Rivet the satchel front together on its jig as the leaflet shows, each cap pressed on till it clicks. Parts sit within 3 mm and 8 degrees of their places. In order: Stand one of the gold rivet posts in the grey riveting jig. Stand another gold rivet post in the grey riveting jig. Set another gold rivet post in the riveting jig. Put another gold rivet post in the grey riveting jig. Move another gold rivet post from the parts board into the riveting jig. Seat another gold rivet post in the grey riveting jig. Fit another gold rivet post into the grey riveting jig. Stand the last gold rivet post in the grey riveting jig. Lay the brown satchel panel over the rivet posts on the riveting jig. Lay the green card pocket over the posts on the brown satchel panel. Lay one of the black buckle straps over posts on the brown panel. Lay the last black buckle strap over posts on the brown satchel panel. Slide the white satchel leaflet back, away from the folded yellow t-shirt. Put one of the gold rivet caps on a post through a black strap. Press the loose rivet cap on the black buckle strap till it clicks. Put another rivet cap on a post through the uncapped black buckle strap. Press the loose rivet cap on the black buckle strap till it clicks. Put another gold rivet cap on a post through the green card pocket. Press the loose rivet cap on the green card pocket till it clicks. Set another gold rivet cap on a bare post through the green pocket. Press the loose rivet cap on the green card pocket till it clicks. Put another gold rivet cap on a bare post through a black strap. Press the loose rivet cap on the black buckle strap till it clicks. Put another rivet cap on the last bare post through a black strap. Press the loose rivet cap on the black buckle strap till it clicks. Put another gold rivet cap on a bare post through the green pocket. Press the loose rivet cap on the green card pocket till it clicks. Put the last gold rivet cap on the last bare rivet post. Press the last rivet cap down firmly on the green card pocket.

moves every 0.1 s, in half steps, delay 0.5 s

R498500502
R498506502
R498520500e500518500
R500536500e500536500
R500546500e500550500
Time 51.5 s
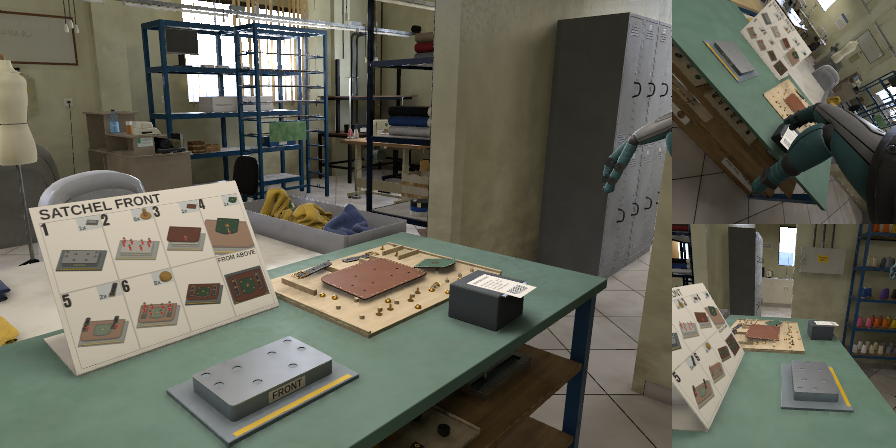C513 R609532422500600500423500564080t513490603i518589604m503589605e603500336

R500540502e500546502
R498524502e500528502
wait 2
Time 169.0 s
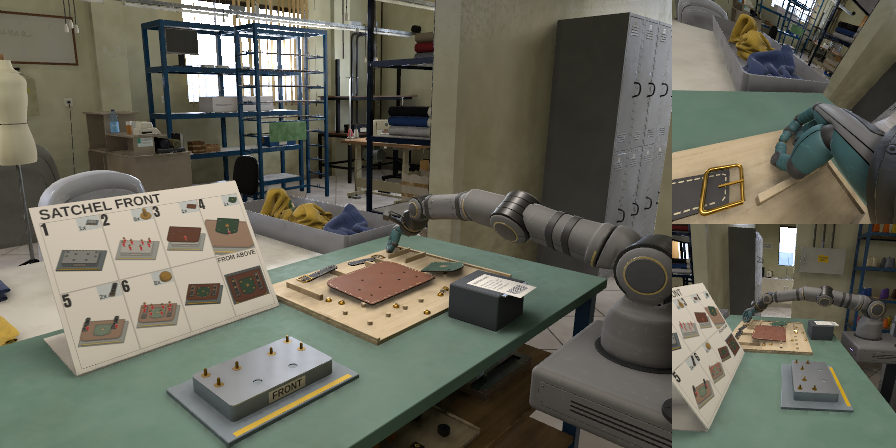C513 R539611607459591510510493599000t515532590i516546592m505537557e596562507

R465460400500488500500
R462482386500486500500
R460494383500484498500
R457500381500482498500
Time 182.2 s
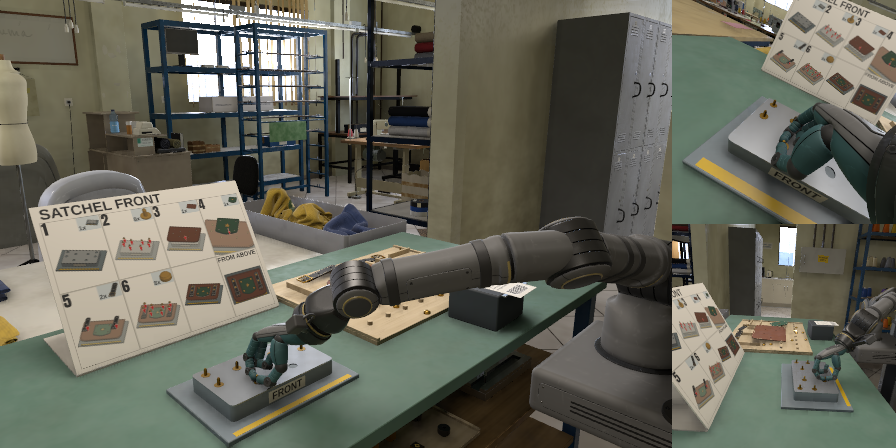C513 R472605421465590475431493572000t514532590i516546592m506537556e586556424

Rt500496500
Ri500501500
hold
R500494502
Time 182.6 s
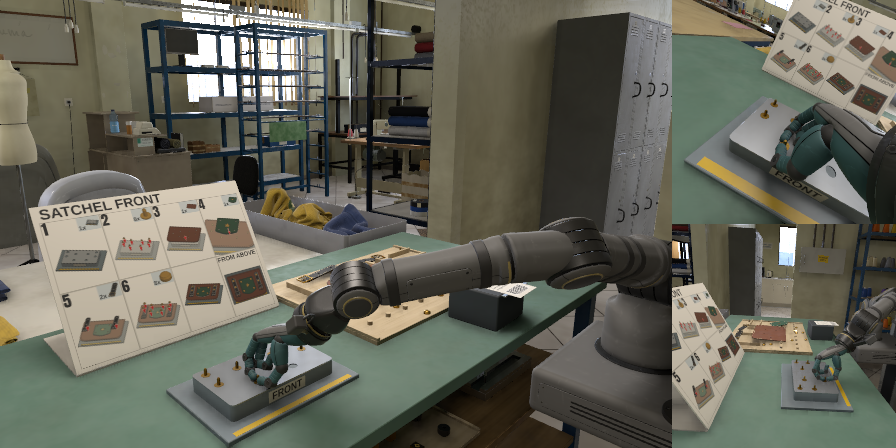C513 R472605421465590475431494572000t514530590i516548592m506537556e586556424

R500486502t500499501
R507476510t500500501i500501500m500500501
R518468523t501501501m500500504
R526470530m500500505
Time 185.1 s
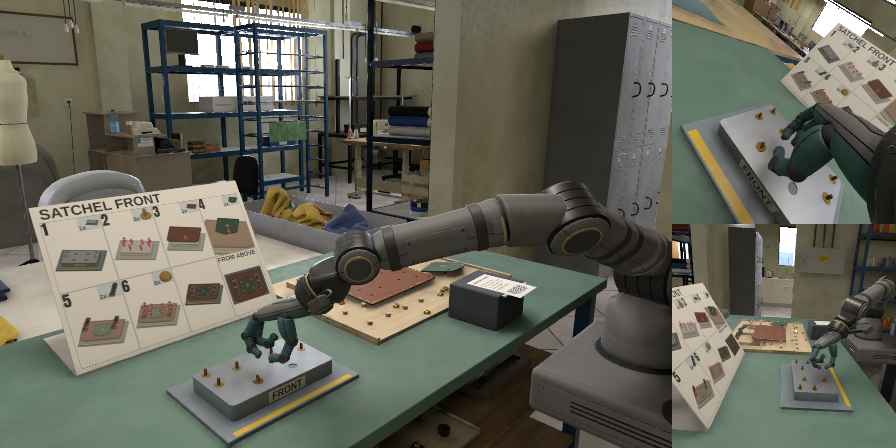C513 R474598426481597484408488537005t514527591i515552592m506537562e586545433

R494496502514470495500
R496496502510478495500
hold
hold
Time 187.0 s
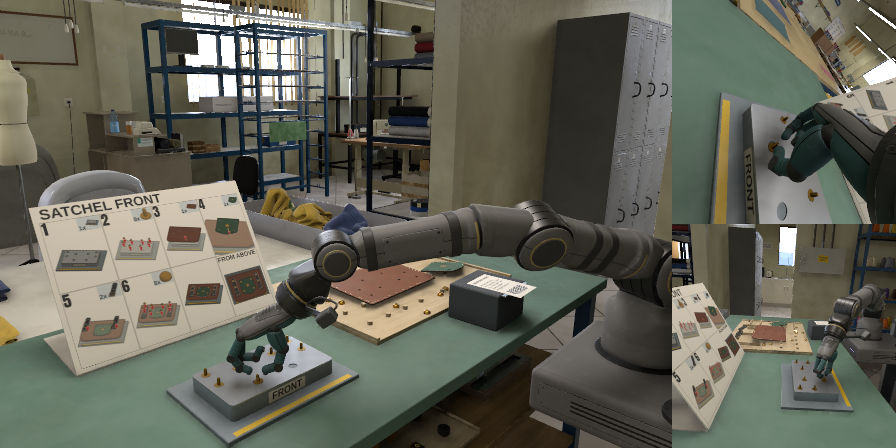C513 R472604423493600500400493494005t514527591i515552592m506537562e579554440

Rt500502500i500497500
Rt500505500i500495500
Ri500495500
Ri500495500
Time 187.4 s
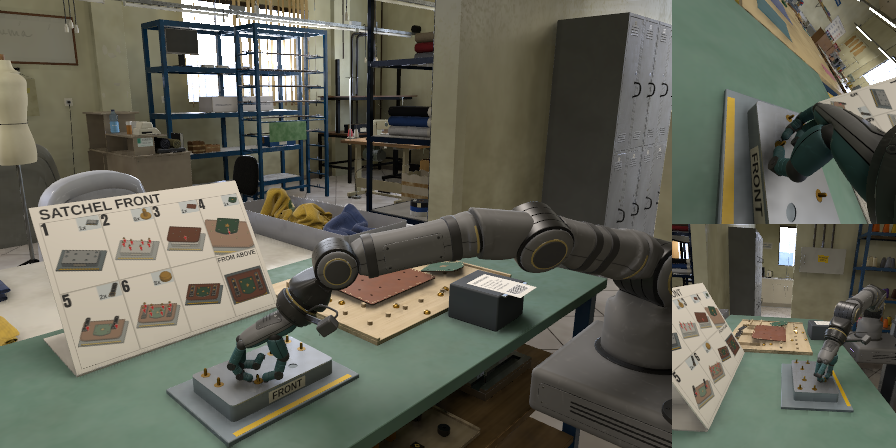C513 R472605422493600500400493494005t514527591i515552592m506537562e579554440

Rt500503500i500495500
Rt500503500i500499500
Rt501500499i501498498
Rt501501498i501497497m500500498
Rt501502498i501495498m500500497
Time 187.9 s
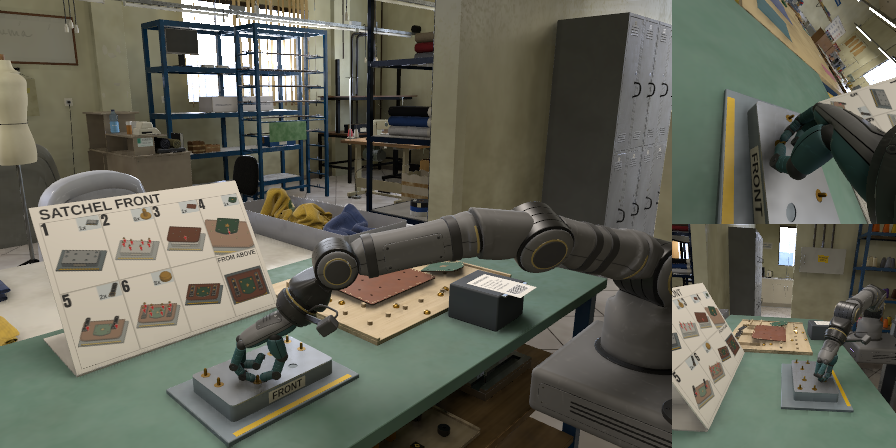C513 R472605422493600500400493494000t514531591i515547592m506537562e579554440

Rt500503499i500496499
Rm500500497
hold
Rm500500498
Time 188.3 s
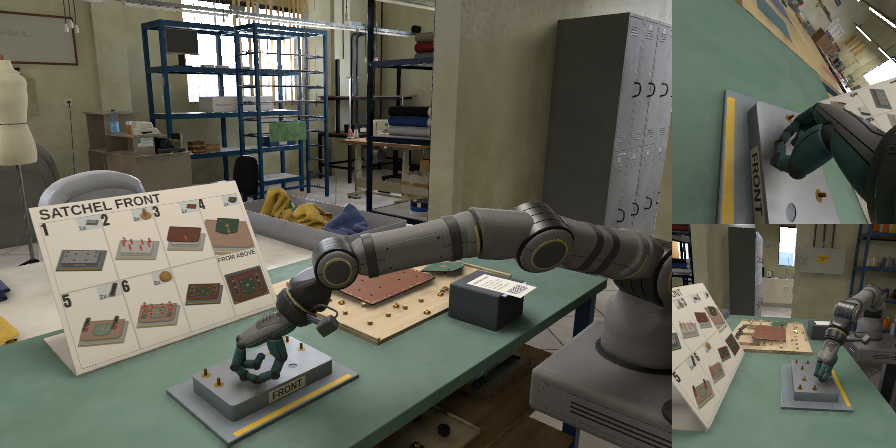C513 R472605422493600500400493494000t515531591i516546592m506537562e579554440

Rm500500498
hold
hold
R500500502
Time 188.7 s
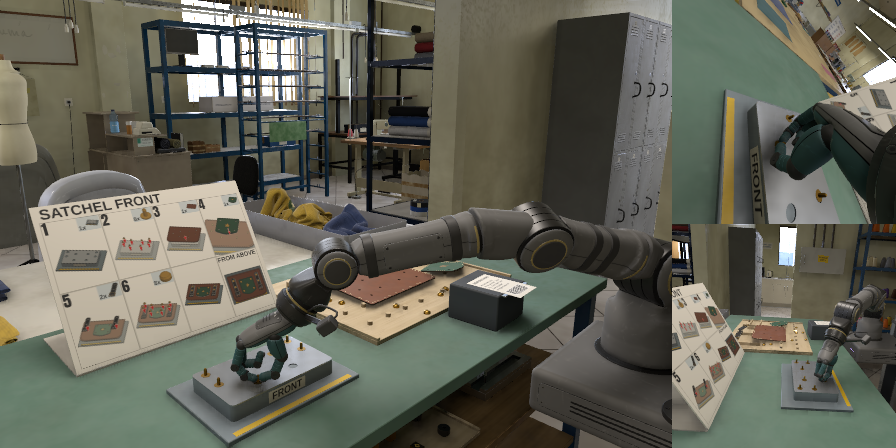C513 R472605422493600500400493494000t515531590i516545592m506537558e579554440

hold
R498500500
R498500500
R496500498
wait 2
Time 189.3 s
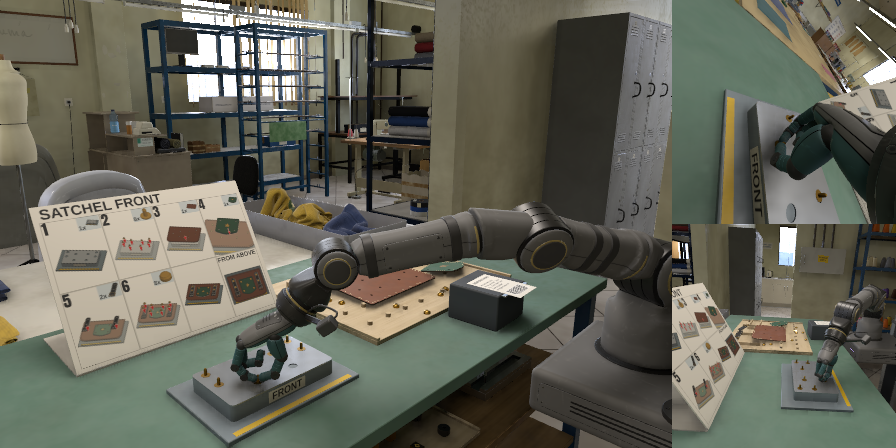C513 R472605422493600500400493494000t515531590i516545592m506537556e579554440

hold
Rt501503499i501498499
Rt500501500i500499500
Rt500499500i500501500
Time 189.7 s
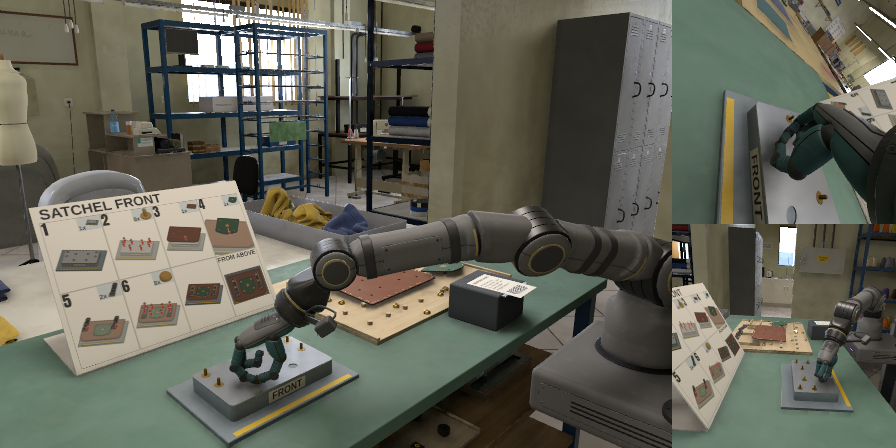C513 R472605422493600500400493494000t514531591i516544592m506537556e578556440

Ri499502500
Rt500498500i499503500
Rt500497500
Rt500495500i499506500m500500501
Rm500499503
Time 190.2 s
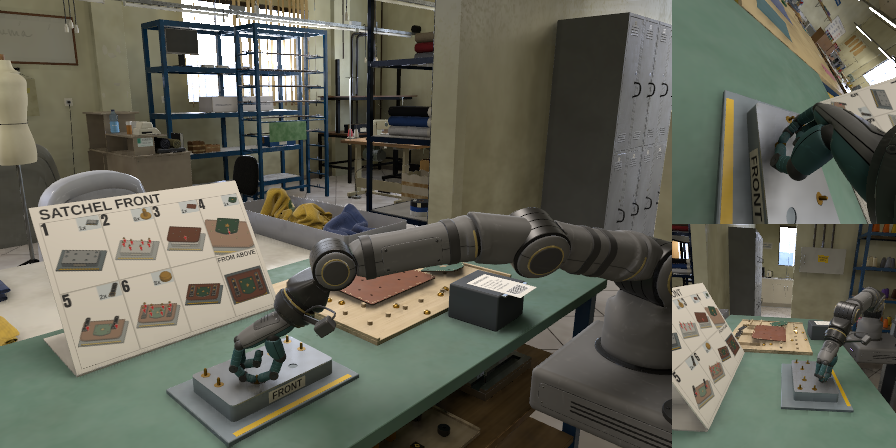C513 R471605422493600500400493494000t514530591i516544592m506537556e578556440

R502500502t501496500
Rt501497500m500500505
R502498502
R500492502
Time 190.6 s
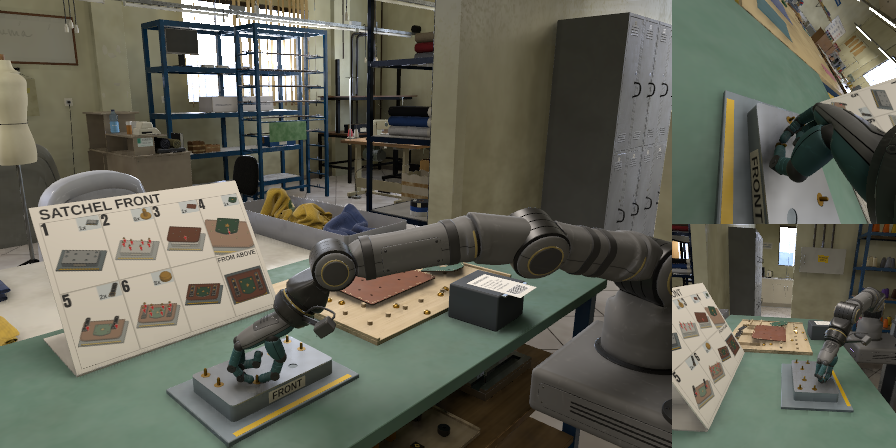C513 R471605422493600500400493494001t514528591i515547592m506537556e578556440

R500482504
R503468512t500502500
R505458520t500504500
R506460522
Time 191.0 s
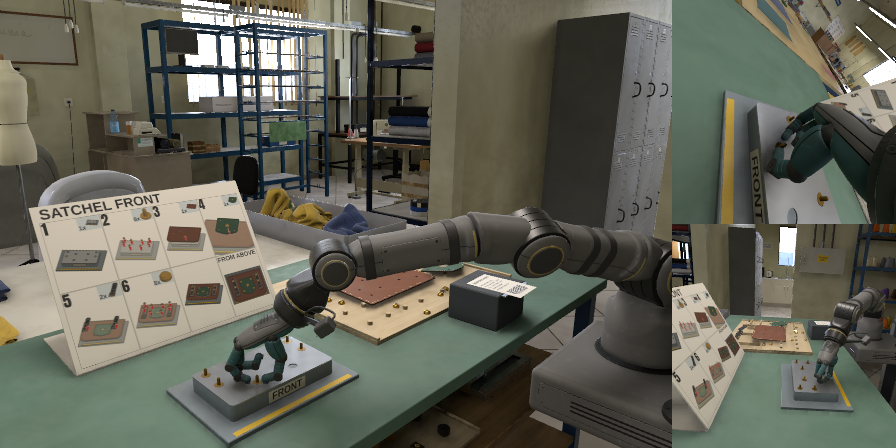C513 R471605422493600500400493494007t515524590i515552592m506536560e578556440

R505468520
hold
R503492508
hold
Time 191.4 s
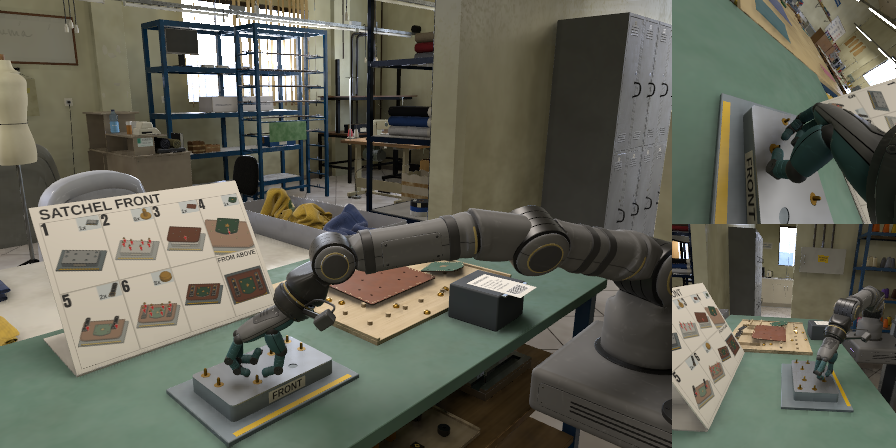C513 R471602423493600500400493494008t515524590i515552592m506536562e578555440

hold
R498498528498508500500t500499500i500499500
R494498557496518500500t500501499i501496498
R491496593492530501500t500501500i500499500
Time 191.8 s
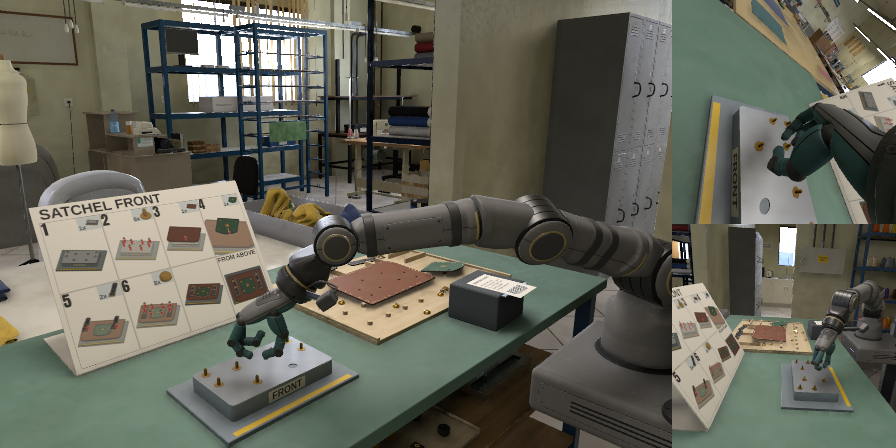C513 R472597425493600500400493494005t515526590i515552592m506536562e579551442

R490496611490538501500t500501499i500498499
R491496623490542503500t500501501i500502501
R495498627490544503500e496496522
R499498626490544503500
R503498628490544503500
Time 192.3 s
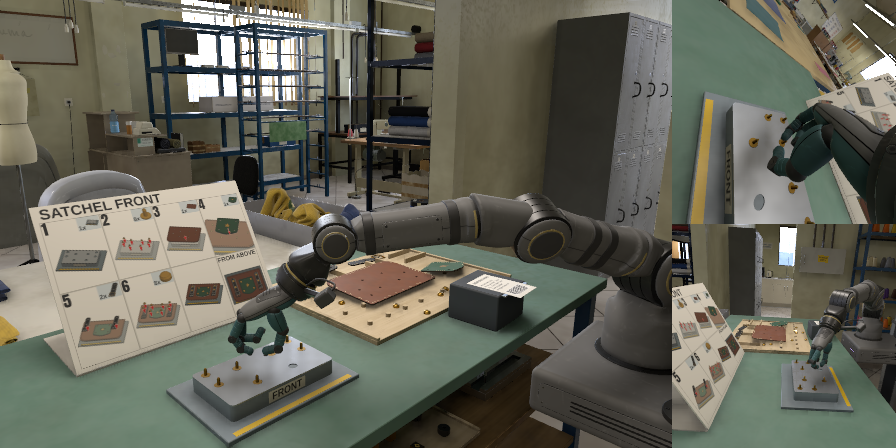C513 R472597430493600499400493498004t515526590i515551592m506536562e579551443

R507498628490544505500
R511498628492544505500
R515496627492544507500
R519496627492544507500
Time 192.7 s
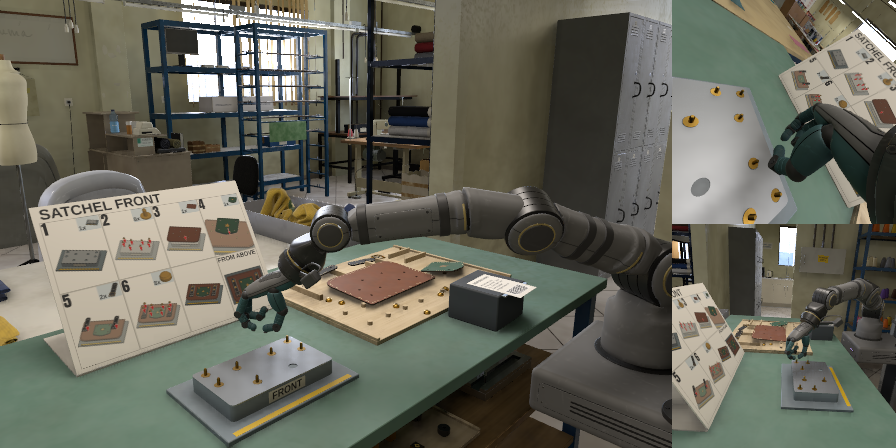C513 R470597450491599495403493523003t515528591i515551592m506536562e578549448

R525496627492542507500
R529496626492542507500
R533498624495542508500
R537498624495544508500
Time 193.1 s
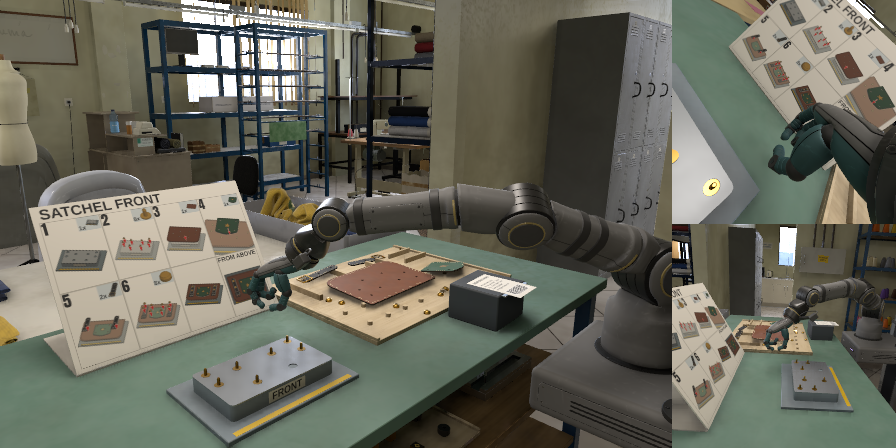C513 R470596473487599491413493549003t515528591i515551592m506536562e578549453

R541498623495544508500
R545498623495544508500
R549498619497542508500
R554498616497542508500
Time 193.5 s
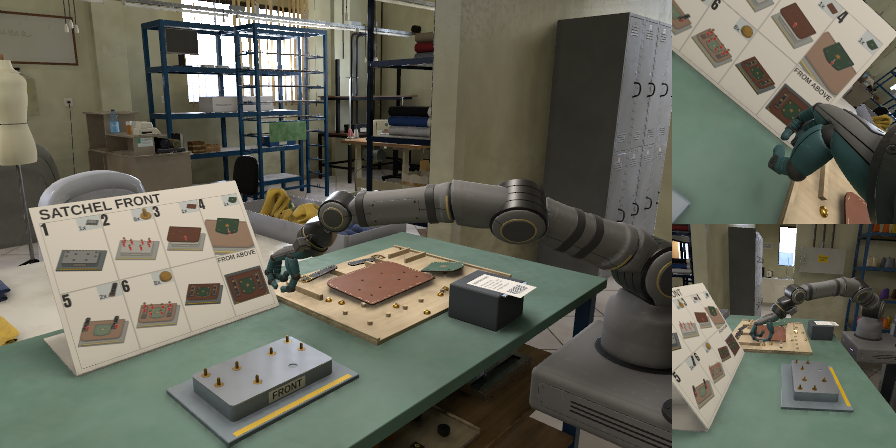C513 R474596495481598491429493570003t515528591i515551592m506536562e578548458

R560498614497542510500
R564498614497542510500
R566498612499542510500
R568498609499542510500e500512524
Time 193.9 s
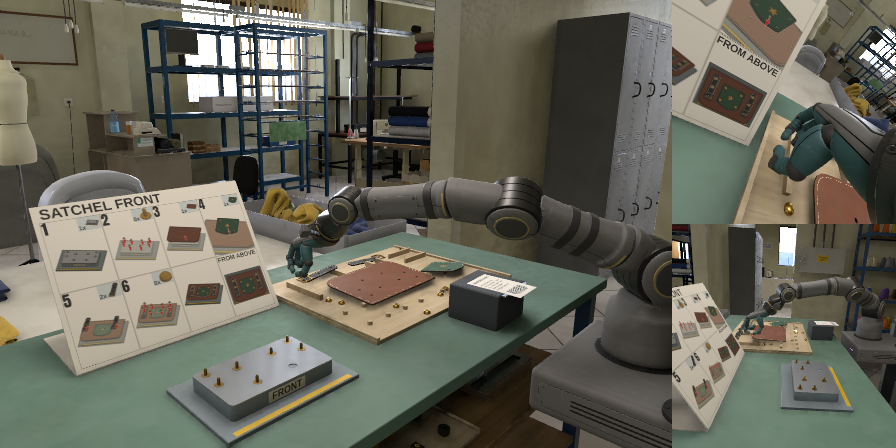C513 R481596517474596493451493587003t515528591i515551592m506536562e578548464

R574498607501542510500
R578498603501542510500
R583498598501542510500
R585500594501542510500
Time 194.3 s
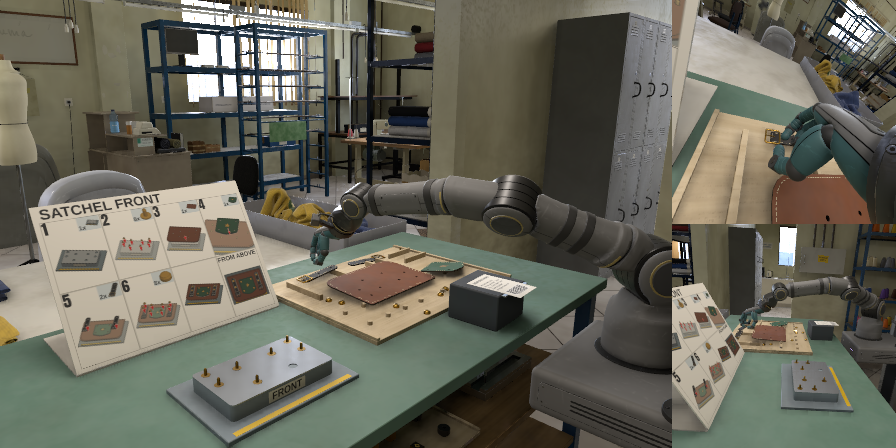C513 R491596538467594499476493597003t515528591i515551592m506536562e579548469

R589498594503542508500
R589498590503542508500
R594498587503540508500
R598498581505540510500
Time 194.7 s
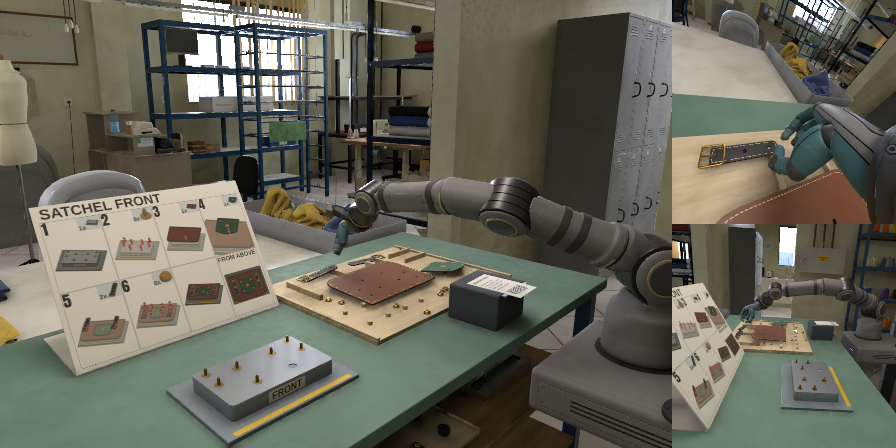C513 R503595557462592508502493600003t515528591i515551592m506536562e579549473

R602498577505540510500
R603500573505542508500
R603504571505540508500
R599512567504536506500
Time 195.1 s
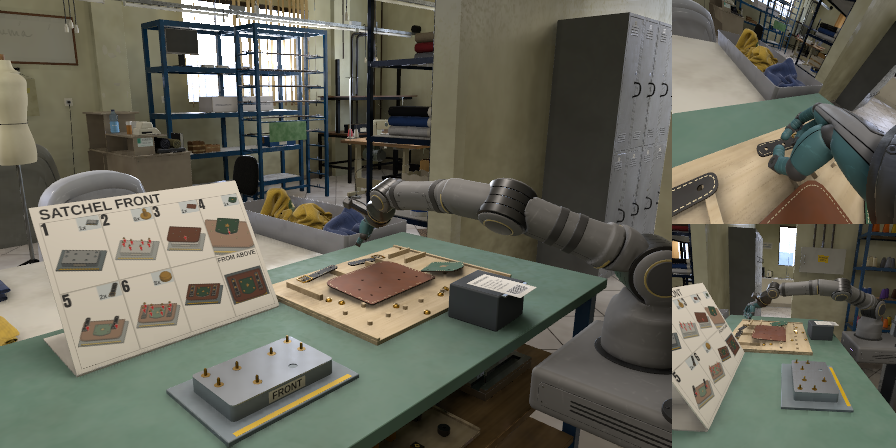C513 R520595576460590520531493595003t515528591i515551592m506536562e580551479

R580534558504526506500
R554554548502516504500
R530560534502508502500
R516546523
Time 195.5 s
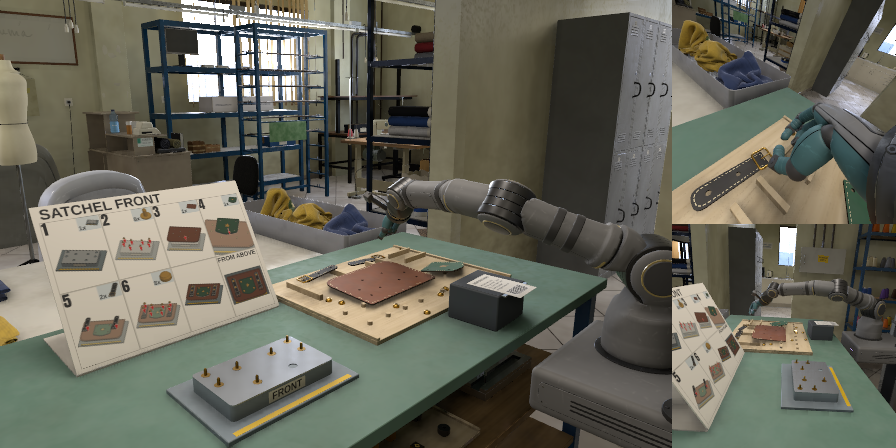C513 R539595590462587532554493584003t515528591i515551592m506536562e582552484

R507526512
hold
hold
hold
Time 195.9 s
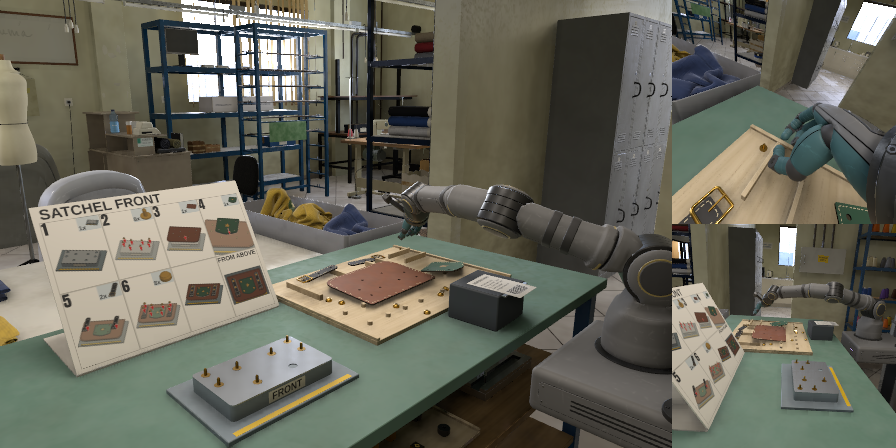C513 R551600600464585539566494575003t515528591i515551592m506536562e583556488

hold
hold
hold
hold
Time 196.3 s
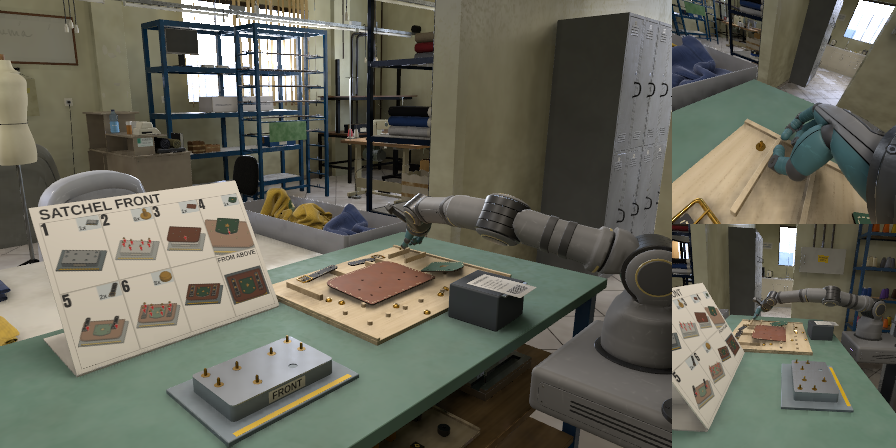C513 R553606603465585540567493574003t515528591i515551592m506536562e583559491

R502500500
R502500498
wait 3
R489502511
R477506522
R472514528
R474520528
R483520517500500500500
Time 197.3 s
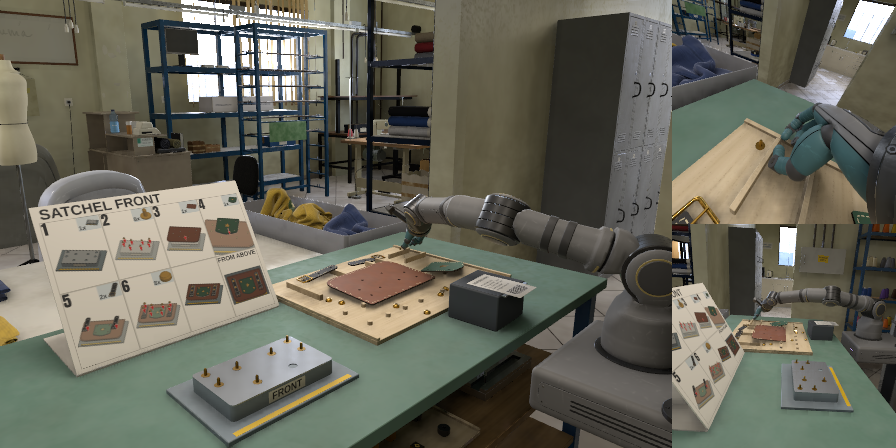C513 R553606603465584540567493574003t515528591i515551592m506536562e583559491

R493516509
R498508502
hold
Rm499500501
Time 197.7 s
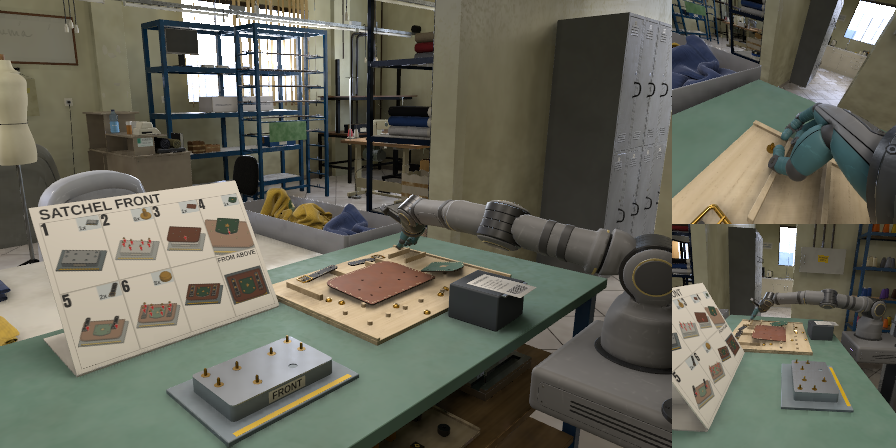C513 R549608606465585540567493574003t515528591i515551592m506536562e585563496

hold
hold
Rm500501501
hold
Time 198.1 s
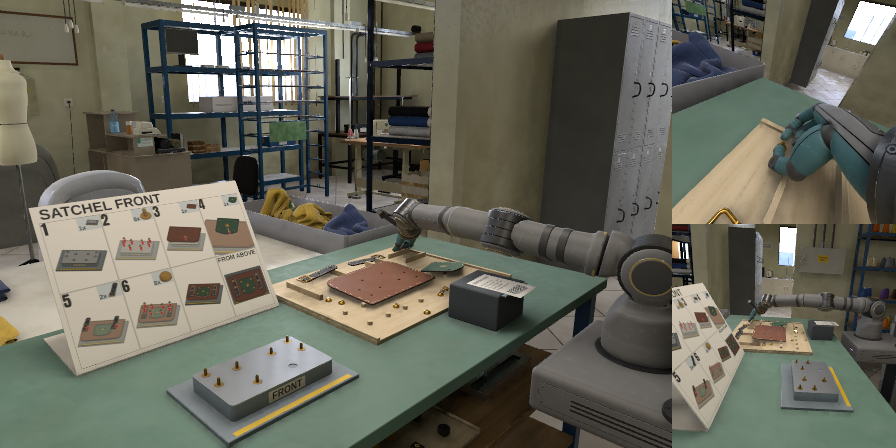C513 R548610608465585540567493574003t515528591i515551592m506536562e588568501

hold
Rt499505500i500495500m500500501
hold
Ri501494500
Rt500504499i501494499
Rt500500499i500499499
Rt501502498i500498498m500500499
Rm500500497
Rt500503499i500497499
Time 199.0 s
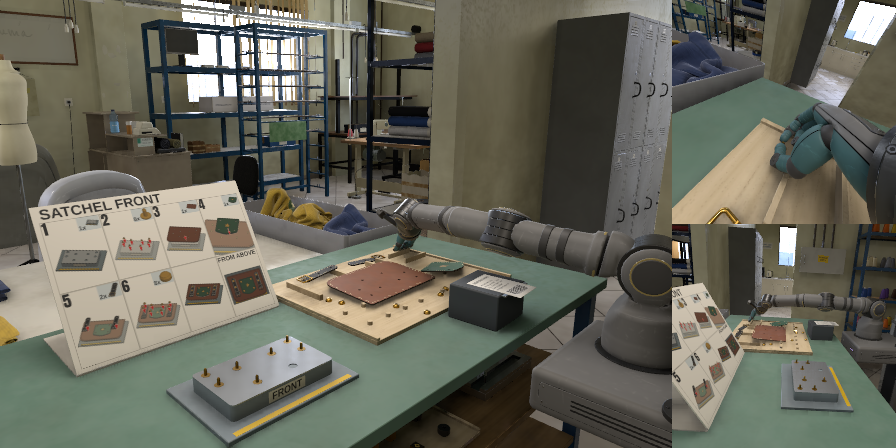C513 R548610608465585540567493574000t514532591i515548592m505536562e588568501

Rt500503499m500500497
hold
Rm500500498
hold
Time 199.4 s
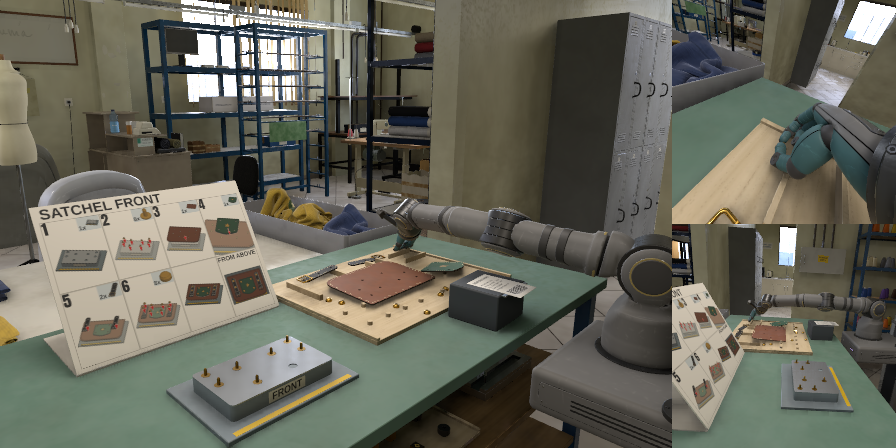C513 R548610608465585540567493574000t515532590i516546592m505537561e588568501

R500494500
R500480498
R497454490t500502499
R492426476
R482418451500496500500
R472434424500492500500e460438411
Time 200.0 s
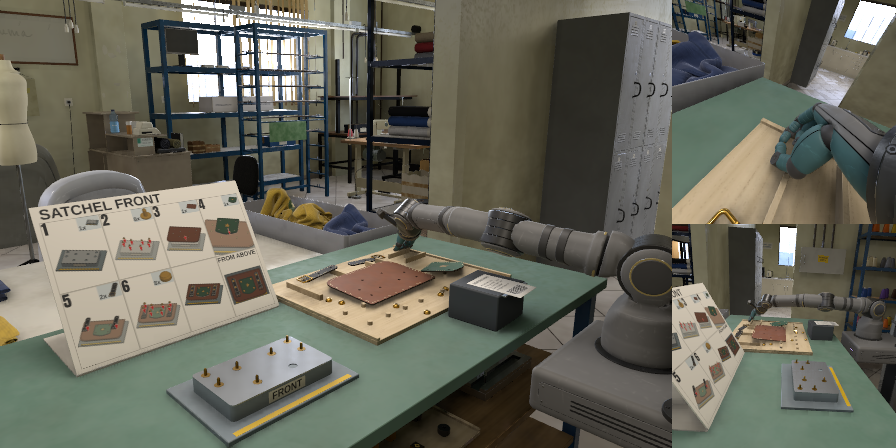C513 R548610608465585540567493574000t515532590i516546592m505537557e588568501

R465460400500488500500e456442389
R462482388500484500500e464452382
R462494384500482500500
R460500383500482498500
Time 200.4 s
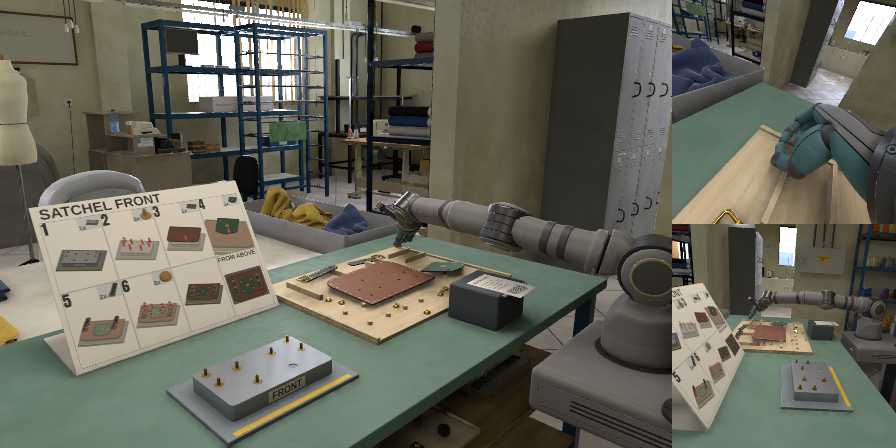C513 R547604606465585540567493574000t515532591i516546592m505537557e587564498

R458500383500482498500
R458498383498482498500
R458498383498482500500
R458500383498482500500
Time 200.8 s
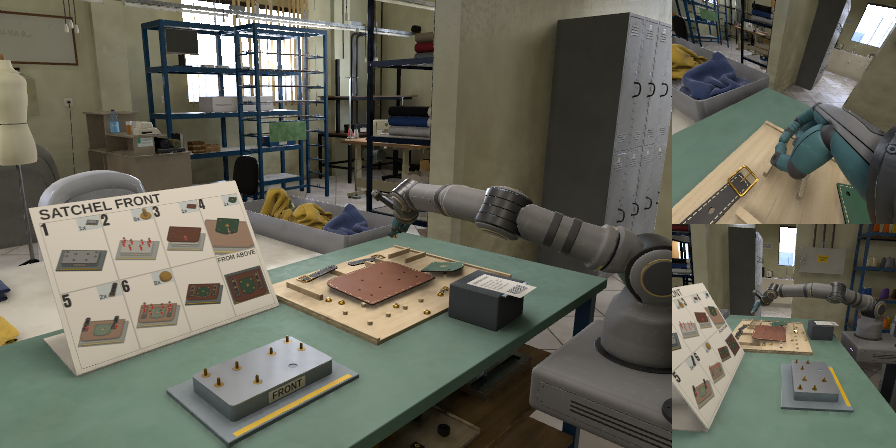C513 R540595588461584537561493579000t515532591i516546592m505537557e579551476

R458500383500482500500
R460500385500484500500
R460500385500482500500
R458500385498482498500
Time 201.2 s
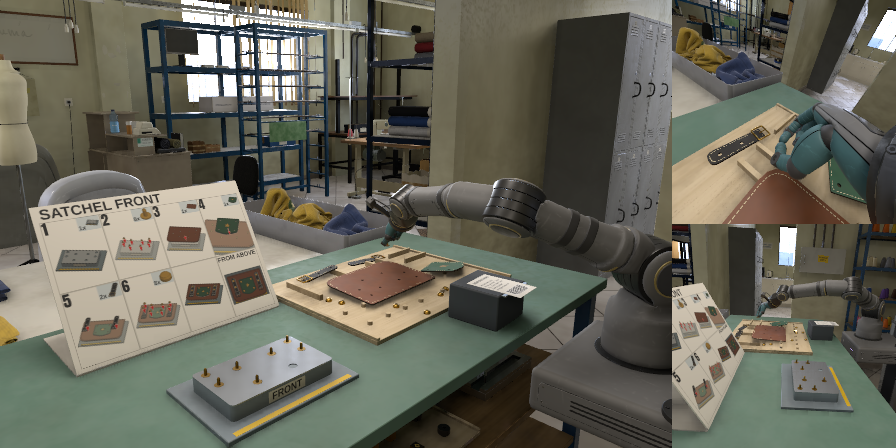C513 R533595569458584533552492585000t515532591i516546592m505537557e578547462

R458500385498482498500
R458500385498482500500
R458500385500482500500
R458498385500482500500
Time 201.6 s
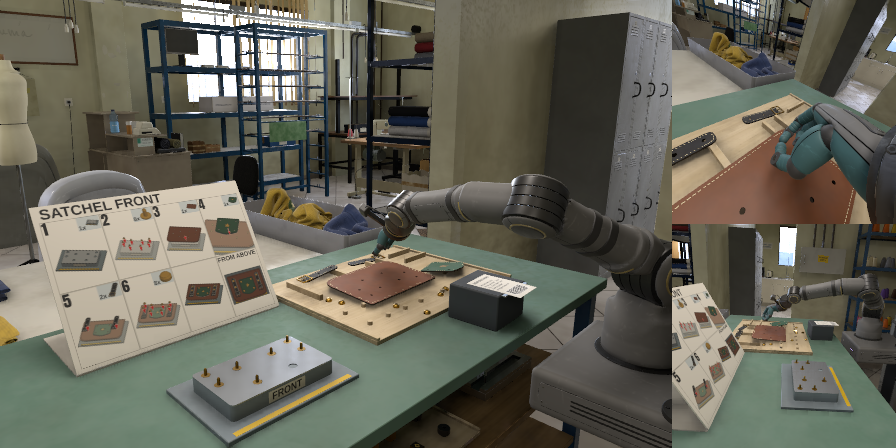C513 R526595547454584528543493590000t515532591i516546592m505537557e581544446

R458500385500482500500
R458500385498482500500
R458500385498482500500
R458498385498482500500
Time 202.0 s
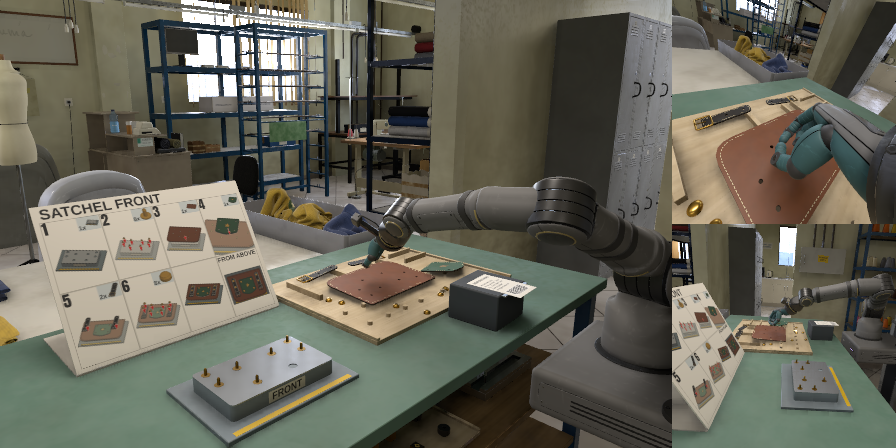C513 R518595526452585523532493594000t515532591i516546592m505537557e586543434

R458500385500482500500
R458500385500482500500
R458500385500482500500
R458498385500480500500
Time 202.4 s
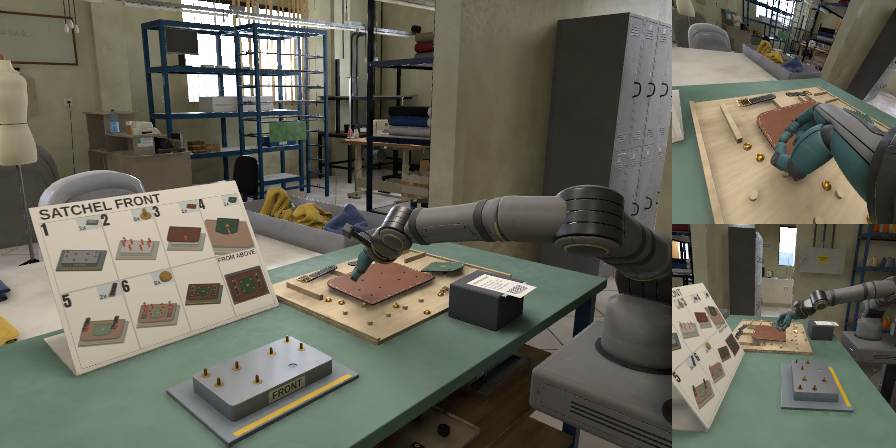C513 R510595505449584518522493597000t515532591i516546592m505537557e591544424

R458500385500480500500
R458500385498482500500
R458500385498482500500
R458498385498482500500
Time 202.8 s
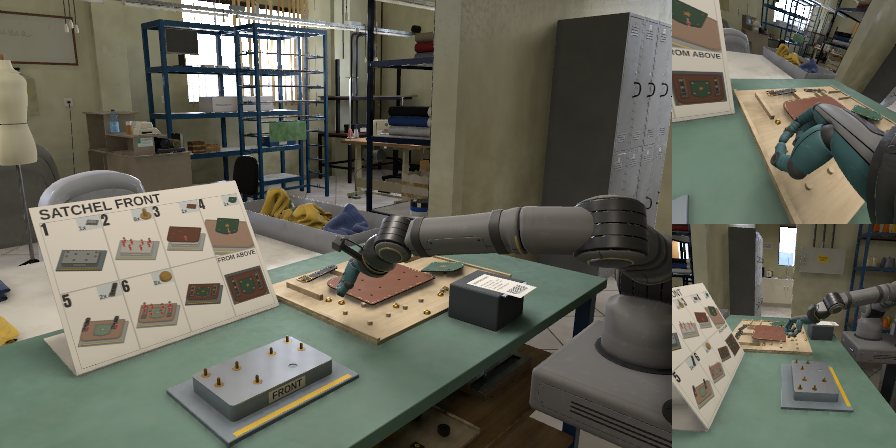C513 R502595484448585512511493599000t515532591i516546592m505537557e595546417

R458506389500482500500e488534495
R461518399500486500500
R470528418500490500500
R480532445
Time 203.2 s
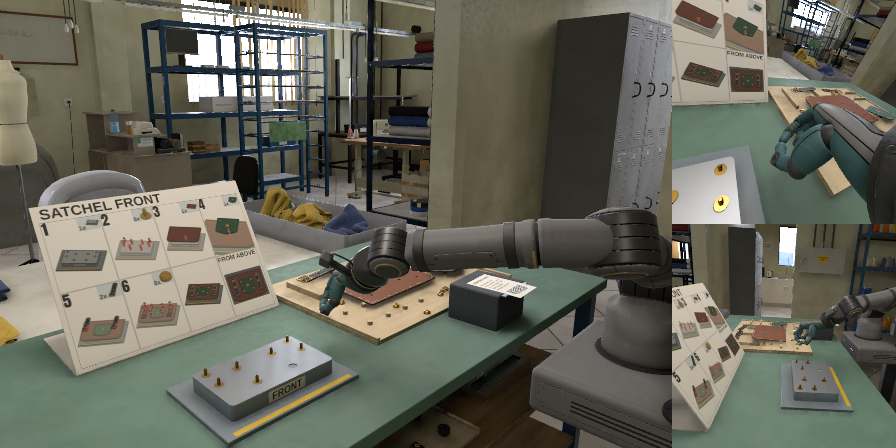C513 R494595462447585506499493600000t515532591i516546592m505537557e597550414

R490524473
R495512490
hold
R500500502
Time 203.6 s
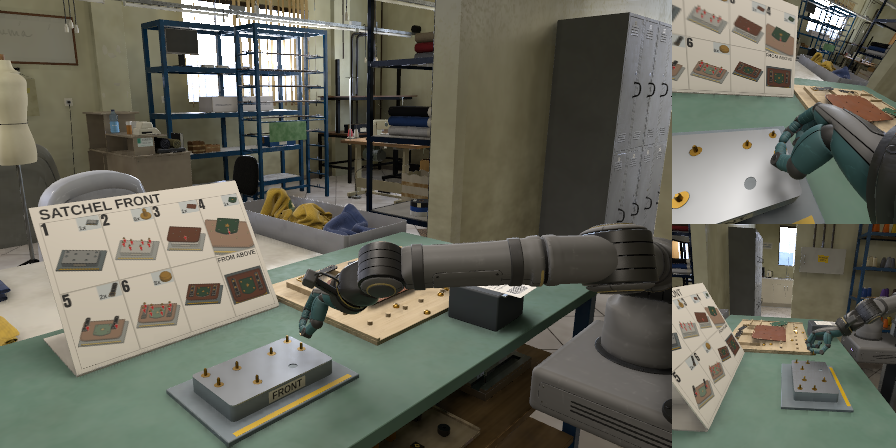C513 R487596442447585501489492599000t515532591i516546592m505537557e595555413

hold
hold
hold
hold
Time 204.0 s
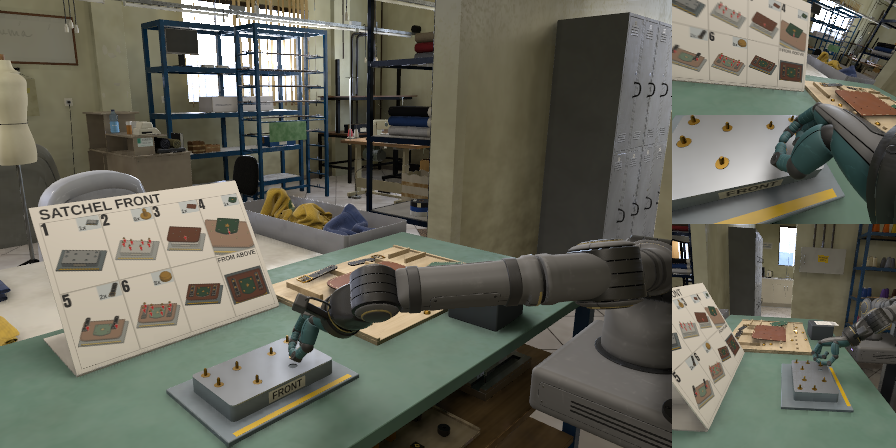C513 R484601434447585499487493599000t515532591i516545592m505537557e593560413

hold
hold
R500498504
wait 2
R502508504
R504516504
R504520504
R504514502
R502510502
R502508502
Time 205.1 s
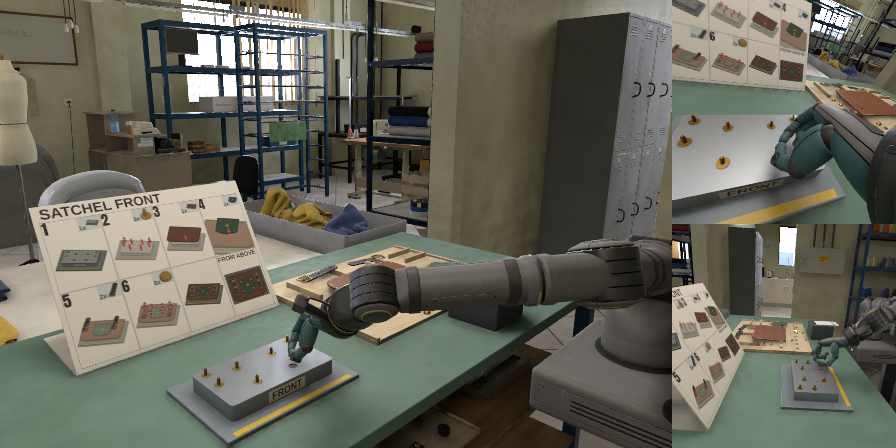C513 R484601434447585499487493599000t515532591i516545592m505537557e593560414

R498506502
R496504502
R494502502
R492502503
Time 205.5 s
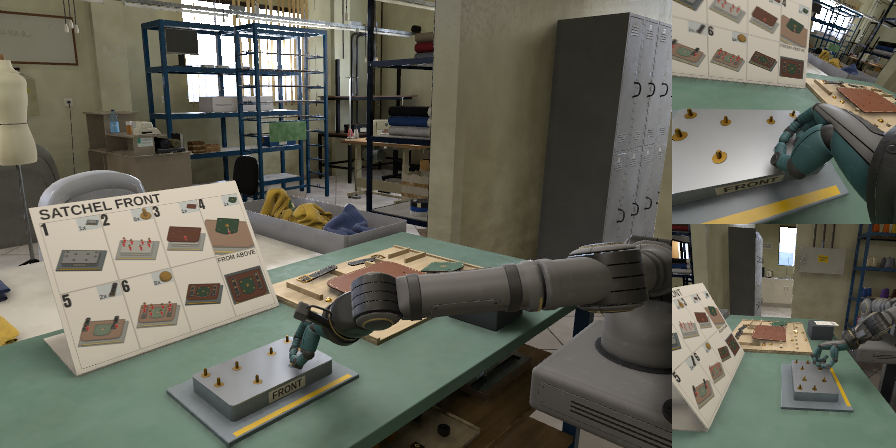C513 R484604435447585499487493599000t515532591i516545592m505537557e593561413

R494500500
hold
hold
hold
